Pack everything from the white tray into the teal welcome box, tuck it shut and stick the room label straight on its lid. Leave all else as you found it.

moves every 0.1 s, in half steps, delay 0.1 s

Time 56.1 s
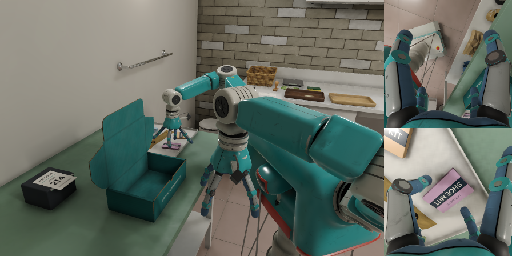C523 R478641541500600500479500402069t500459623i592500612m500541623r407500612e541571574 L521593376500600500428500430126t500573623i573500623m500427623r427500623e562542317

R503502501r497500497
R503506501
R500508500
R500508500r495500495
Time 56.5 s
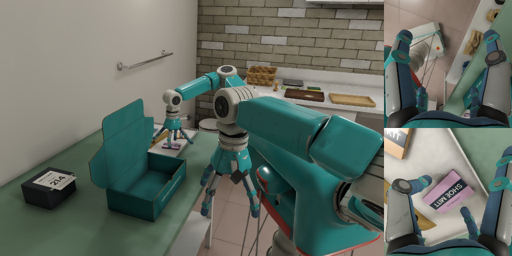C523 R478642541500600500479500402069t500459623i592500612m500541623r408500612e541571574 L521593376500600500428500430126t500573623i573500623m500427623r427500623e562542317

R503510501
R503510501
R500508500r497500497
R500508500r497500497
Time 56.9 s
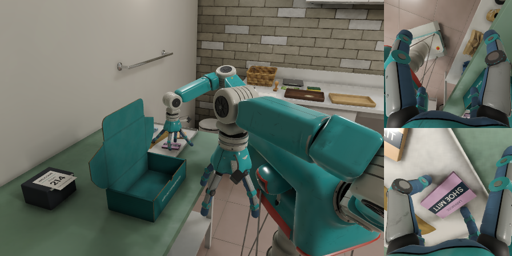C523 R478644541500600500479500402069t500459623i592500612m500541623r407500611e541571574 L521593376500600500428500430126t500573623i573500623m500427623r427500623e562542317

R503498501
hold
hold
Rm500501501
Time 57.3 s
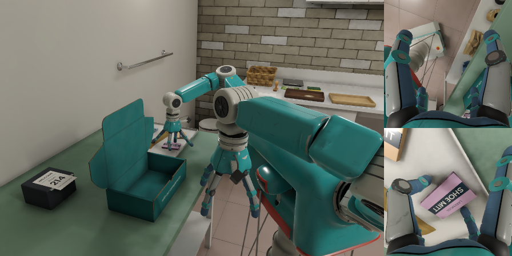C523 R479645541500600500479500402070t500458623i592500612m500541623r407500612e541571574 L521593376500600500428500430126t500573623i573500623m500427623r427500623e562542317

R500498500
hold
Rt500503500m500497500
Rt500505500m500495500
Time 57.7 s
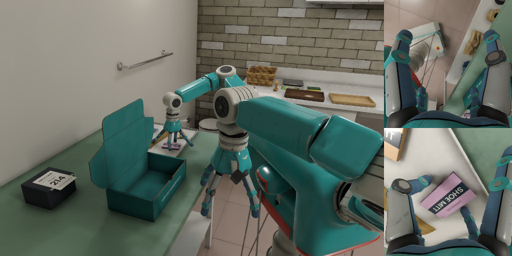C523 R479644541500600500479500402069t500459623i592500612m500541623r407500612e541571574 L521593376500600500428500430126t500573623i573500623m500427623r427500623e562542317

Rt500505500
Rt500505500m500495500
Rt500505500m500495500
Rt500505500m500495500
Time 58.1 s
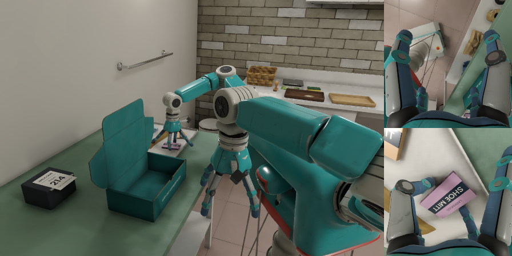C523 R478644541500600500479500402060t500464623i592500612m500537623r407500612e540571574 L521593376500600500428500430126t500573623i573500623m500427623r427500623e562542317

Rt500505500m500495500
Rt500505500m500495500
Rt500501500m500499500
Rt500503499i503500498m500494499r498500498
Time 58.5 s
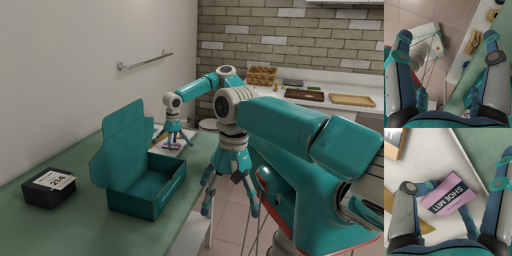C523 R478644541500600500479500402053t500469624i592500612m500535623r407500612e540571574 L521593376500600500428500430126t500573623i573500623m500427623r427500623e562542317

Ri501500499r499500500
Rt500504499i499500500m500493499r501500500
Ri498500502r501500500
Ri496500503r503500502
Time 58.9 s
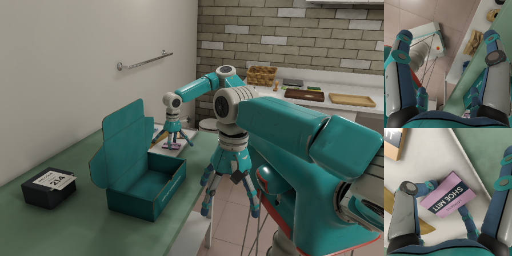C523 R478644541500600500479500402052t500469623i592500612m500534623r408500612e540571574 L521593376500600500428500430126t500573623i573500623m500427623r427500623e562542317

Ri495500504r504500503
R503496501i497500502
R503476501i498500502r503500502
R500452500
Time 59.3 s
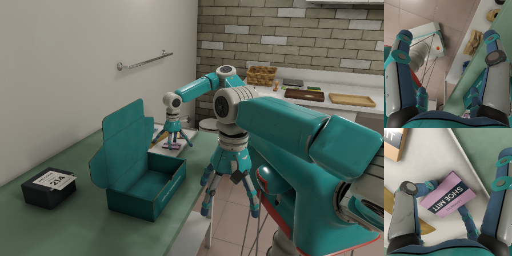C523 R479643541500600500479500402051t500469623i589500615m500534623r412500615e541571574 L521593377500600500428500430126t500573623i573500623m500427623r427500623e562542317

R500436500501510502500
R502428499500520500500i502500499
R505418485500530500500
R509410464500540500500
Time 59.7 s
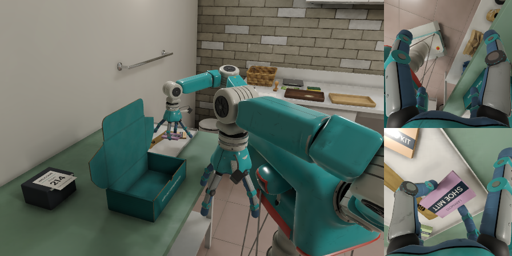C523 R479630541500600500468500405051t500469623i589500615m500534623r413500616e543571575 L521593377500600500428500430126t500573623i573500623m500427623r427500623e562542317

R519432434500548500500
R526462410500554500500
R525482397500558500500
R521492392498560501500
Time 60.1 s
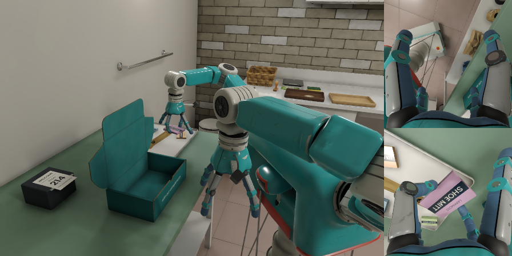C523 R483618525500600501436500423051t500469623i589500615m500534623r413500616e539569573 L521593376500600500428500430126t500573623i573500623m500427623r427500623e562541317

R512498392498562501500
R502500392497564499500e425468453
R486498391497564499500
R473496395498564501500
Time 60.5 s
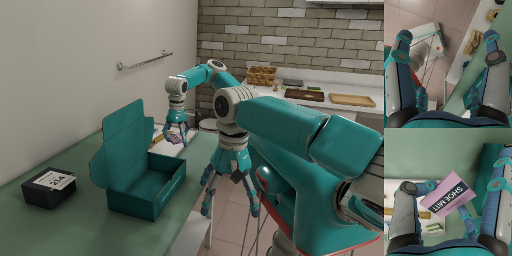C523 R484617498500600501406500467051t500469623i589500615m500534623r413500616e520561561 L521593376500600500428500430126t500573623i573500623m500427623r427500623e562541317

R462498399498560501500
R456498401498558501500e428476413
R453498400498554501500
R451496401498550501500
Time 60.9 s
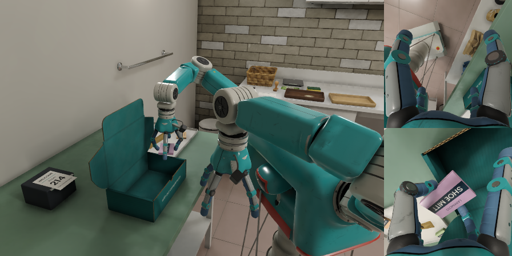C523 R477617478500600500400500505051t500469623i589500615m500534623r413500616e507557547 L521593376500600500428500430126t500573623i573500623m500427623r427500623e562541317

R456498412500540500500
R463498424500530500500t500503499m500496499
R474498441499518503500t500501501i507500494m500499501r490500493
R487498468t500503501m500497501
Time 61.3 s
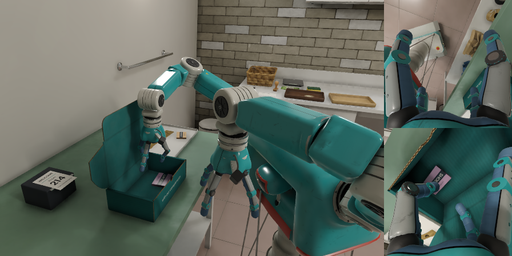C523 R467618458500600501406500534041t500474622i590500614m500528622r411500614e495555524 L521593376500600500428500430126t500573623i573500623m500427623r427500623e562542317

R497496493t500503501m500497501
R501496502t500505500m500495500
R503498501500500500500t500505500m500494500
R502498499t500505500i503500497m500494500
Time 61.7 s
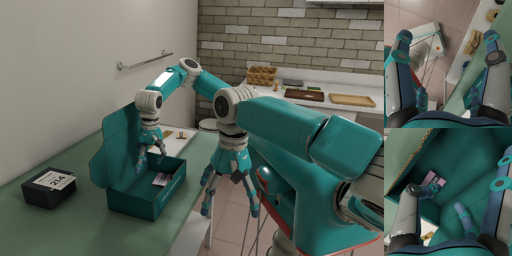C523 R466617457500600500406500534034t500477623i593500611m500524623r405500609e495556523 L521593376500600500428500430126t500573623i573500623m500427623r427500623e562542317

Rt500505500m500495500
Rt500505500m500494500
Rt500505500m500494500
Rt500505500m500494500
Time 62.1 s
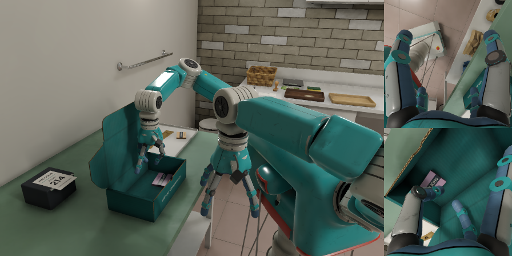C523 R466618457500600500406500534020t500484623i593500611m500517624r405500609e495556523 L521593376500600500428500430126t500573623i573500623m500427623r427500623e562542317

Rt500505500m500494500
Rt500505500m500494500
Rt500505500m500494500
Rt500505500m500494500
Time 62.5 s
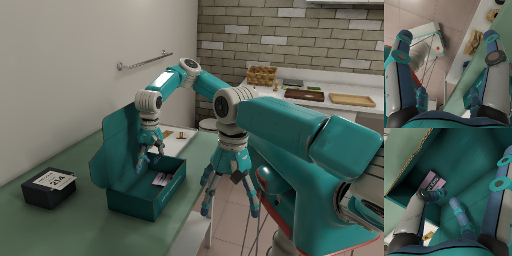C523 R466618457500600500406500534009t500490623i593500611m500512624r405500609e495556523 L521593376500600500428500430126t500573623i573500623m500427623r427500623e562542317

Rt500502500i502500498m500498499
Rt500489500m500510499
R503494501t500481499m500520499
R513494521500498500500t500473500i502500498m500527500
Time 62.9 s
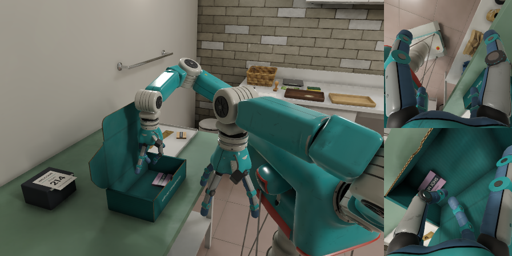C523 R466617457500600500406500534011t500487624i592500612m500512623r405500609e495556523 L521593376500600500428500430126t500573623i573500623m500427623r427500623e562542317

R526496550500496500500t500476500i502500498m500525501
R540498579498494501500m500517500
R551498596500492500500i502500498
R554496603500490500500
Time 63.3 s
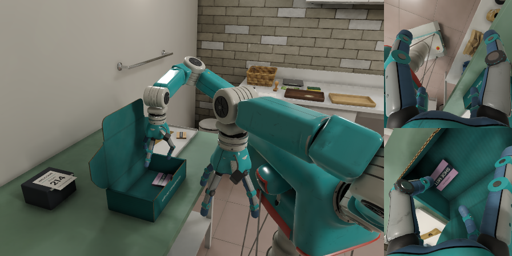C523 R474617472500600500405500530065t500460623i591500613m500539623r405500609e502556539 L521593376500600500428500430126t500573623i573500623m500427623r427500623e562542317

R553496606500488500500
R549498610502486499500
R540498611501486497500i504500497
R530496613501488497500
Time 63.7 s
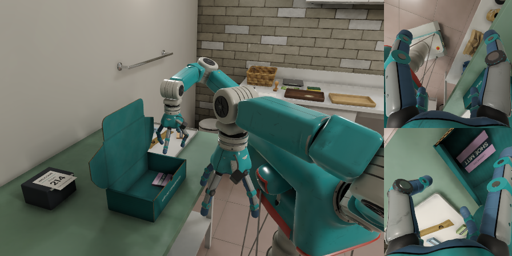C523 R483617493499600500402499521067t500459623i590500614m500540623r405500609e514560556 L521593376500600500428500430126t500573623i573500623m500427623r427500623e562542317

R521498617500488500500
R513498618500486500500i503500497
R507496618502486499500i503500497
R502498618502486499500i503500497
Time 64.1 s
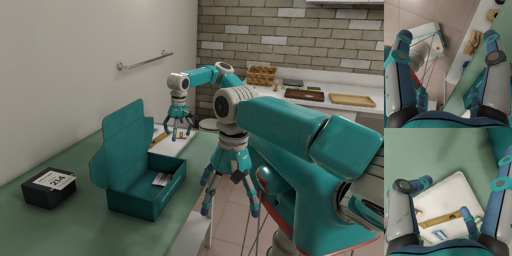C523 R486617522500600499400500510068t500459623i593500612m500540623r405500609e539568573 L521593376500600500428500430126t500573623i573500623m500427623r427500623e562542317

R500498618502486499500e565528523
R504498617502486499500e559530519
R508498617501486502500
R510500617503488501500
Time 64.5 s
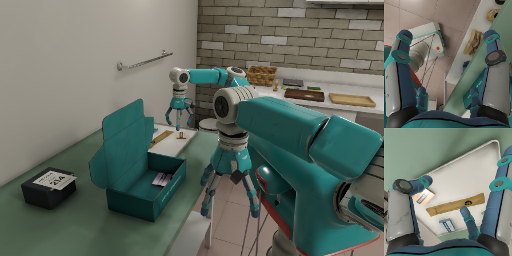C523 R486617545500600499400500501068t500459623i593500611m500540623r405500609e550573577 L521593376500600500428500430126t500573623i573500623m500427623r427500623e562542317

R511500614502490499500
R510500595502492499500
R510498574502494499500
R506498543
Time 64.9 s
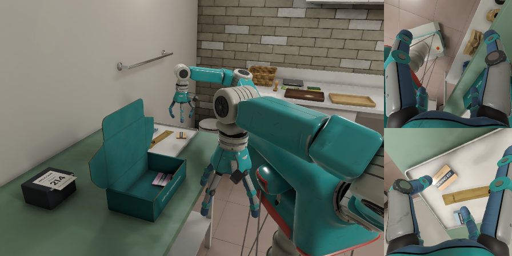C523 R488618568500600500400500494068t500459623i593500611m500540623r405500609e559576578 L521593377500600500428500430126t500573623i573500623m500427623r427500623e562542317

R502498516
R501498502
hold
hold
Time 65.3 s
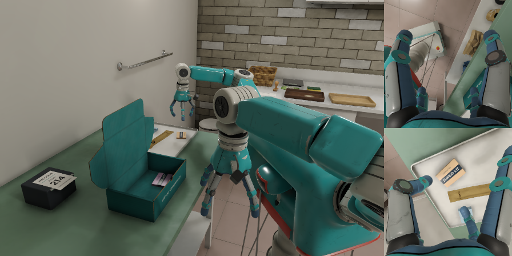C523 R489618572500600500400500493068t500459623i593500611m500540623r405500609e560576578 L521593376500600500428500430126t500573623i573500623m500427623r427500623e562542317

hold
hold
R499498498
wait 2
R501522497498502501500e501510502
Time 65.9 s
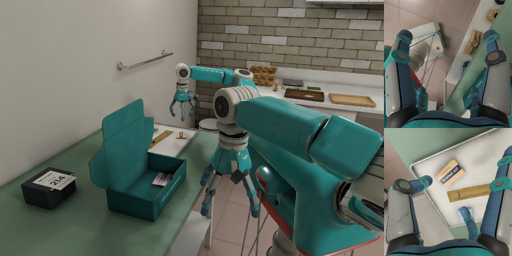C523 R488618572500600500400500493068t500459623i593500611m500540623r405500609e560576578 L521593376500600500428500430126t500573623i573500623m500427623r427500623e562542317

R498548494498504501500
R498564494501504502500
R500572494501504502500
R501566497500504500500
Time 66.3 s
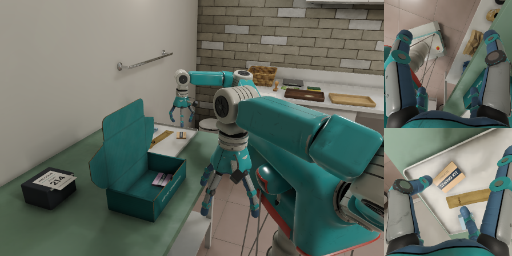C523 R488629570500600500400500496068t500459623i593500611m500540623r405500609e561577578 L521593376500600500428500430126t500573623i573500623m500427623r427500623e562541317

R500554500
R500546500
R500538500e496506501
R502520499
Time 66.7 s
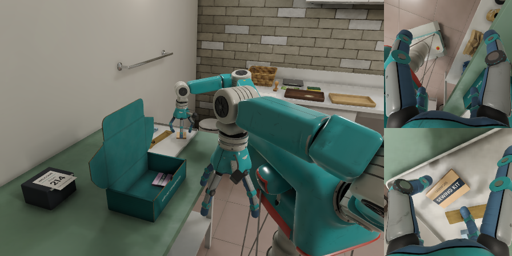C523 R488641570500600500400500497068t500459623i593500611m500540623r405500609e559576578 L521593376500600500428500430126t500573623i573500623m500427623r427500623e562541317

hold
hold
hold
R501498502
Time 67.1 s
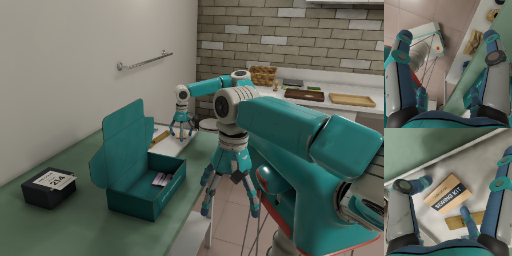C523 R488643570500600500400500497068t500459623i593500611m500540623r405500609e559577578 L521593376500600500428500430126t500573623i573500623m500427623r427500623e562541317

R501502502
R500506500
R500508500
R502510499
